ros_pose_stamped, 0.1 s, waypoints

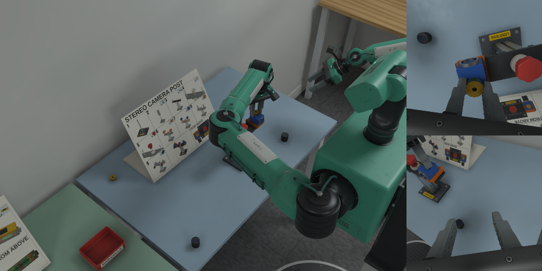R 472 -445 258, 59 46 -67, 61 -79 0, 54. L 575 -208 204, 0 0 -100, 39 92 0, 24. Base. Camera -154 943 1444, 46 -53 -71, -75 -66 0
right_pose: {position: {x: 0.4719, y: -0.4452, z: 0.2579}, orientation: {x: -0.864, y: -0.297, z: -0.385, w: 0.132}}
right_gripper: {position: 0.0537}
left_pose: {position: {x: 0.5749, y: -0.2081, z: 0.2040}, orientation: {x: 0.200, y: 0.980, z: 0.001, w: 0.000}}
left_gripper: {position: 0.0244}
base: {forward: 0.0000, left: 0.0000, turn_left: 0.000}

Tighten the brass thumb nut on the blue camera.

right_pose: {position: {x: 0.4721, y: -0.4444, z: 0.2582}, orientation: {x: -0.865, y: -0.295, z: -0.384, w: 0.132}}
left_pose: {position: {x: 0.5754, y: -0.2085, z: 0.2039}, orientation: {x: 0.200, y: 0.980, z: 0.002, w: 0.000}}
left_gripper: {position: 0.0396}
base: {forward: 0.0000, left: 0.0001, turn_left: 0.000}
